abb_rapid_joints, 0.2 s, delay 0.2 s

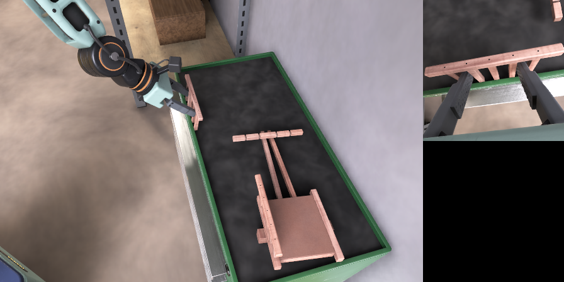R joints -8 100 -31 79 20 -23 -135, 613 -251 45, 49 -48 -73, -70 -71 0, 58. Torso joints 25. Camera 202 -554 584, 51 30 -81, 51 -86 -1
MoveAbsJ [-8.0,99.9,-30.8,79.4,19.8,-23.3,-135.3], vmax, fine, tool0;
g_MoveTo 58.2;
Set_torso [24.6];

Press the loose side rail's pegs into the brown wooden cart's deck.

MoveAbsJ [-4.2,95.1,-30.3,84.2,13.5,-25.0,-134.3], vmax, fine, tool0;
g_MoveTo 48.3;
